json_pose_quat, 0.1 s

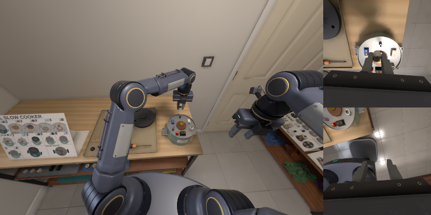R 282 -264 1222, 0 0 -100, 0 -100 0, 48. L 530 -60 1084, 0 0 -100, 7 -100 0, 20. Base. Camera 51 7 1592, 67 8 -74, 11 -99 0
{"right": {"position": [0.282, -0.264, 1.222], "rotation": [0.000, -1.000, 0.000, 0.001], "gripper": 0.048}, "left": {"position": [0.530, -0.060, 1.084], "rotation": [0.002, -0.999, -0.036, 0.001], "gripper": 0.020}, "base": [0.000, 0.000, 0.000]}

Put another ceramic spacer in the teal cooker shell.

{"left": {"position": [0.537, -0.073, 1.072], "rotation": [0.002, -0.999, -0.041, 0.001], "gripper": 0.009}}
